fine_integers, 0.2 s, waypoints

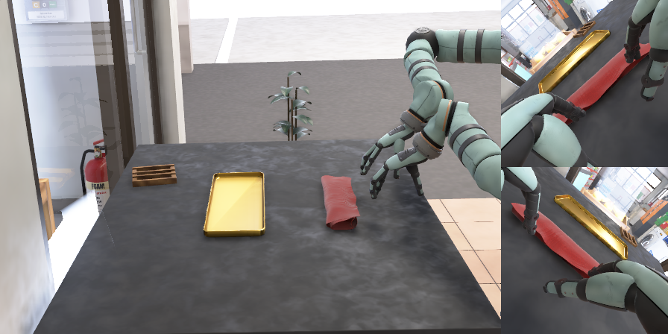R 498 -55 54, 0 12 -99, 100 -3 0, 57, tips 55 30 99, 19 99 99, 4 101 103. L 501 71 55, -1 -12 -99, -100 3 0, 81, tips 13 11 103, 17 -86 105, 3 -90 106. Base. Camera 749 1416 606, 5 -94 -34, -100 -4 -3
49816,-5472,5378,-21861,-21309,-1367,5744,5476,3003,9878,1889,9931,9949,351,10085,10342,50109,7112,5463,21274,-21879,1239,8060,1260,1068,10313,1733,-8569,10531,338,-8978,10557,0,0,0

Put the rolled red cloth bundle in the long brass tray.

49838,-5476,5378,-21858,-21305,-1377,8060,1794,-816,10435,1794,8988,10365,351,8985,10542,50109,7114,5460,21279,-21882,1232,8060,1288,1131,10305,1748,-8910,10362,333,-8998,10553,-9,15,1
